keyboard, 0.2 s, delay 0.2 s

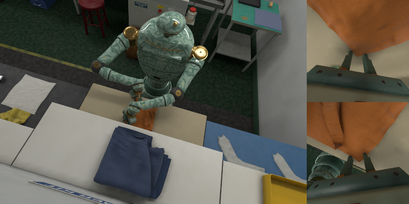R -6 1179 629, 0 100 -1, -89 0 -46, 31. L -81 1180 426, -30 94 -17, 50 0 -87, 31. Base. Camera 1198, 9 89 46, 99 -10 0

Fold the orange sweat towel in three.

R> f1 L> f1
